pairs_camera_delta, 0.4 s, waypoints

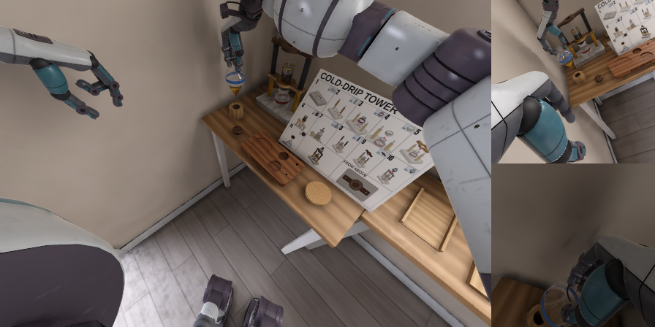R -44 -380 625, -1 56 83, -49 -72 48, 33, tips 21 30 153, 30 83 154, 6 84 154. L -355 -146 409, 0 55 84, -66 63 -41, 22, tips 21 -29 154, 22 -87 155, 9 -55 93. Base. Camera 554, 0 -55 -83

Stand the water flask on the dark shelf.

R: position x=+43 y=-62 z=-74 rotation rx=-0.3 ry=-0.1 rz=-0.2 grip=-15 thumb thumb_x=+2 thumb_y=+23 thumb_z=-6 index index_x=-1 index_y=-15 index_z=-4 middle middle_x=+0 middle_y=-8 middle_z=-3 | L: position x=+0 y=+0 z=+0 grip=-1 thumb thumb_x=+1 thumb_y=+0 thumb_z=+0 index index_x=+1 index_y=+0 index_z=+0 middle middle_x=+0 middle_y=+0 middle_z=+0 | base forward=+0 left=+0 turn_left=+0.0
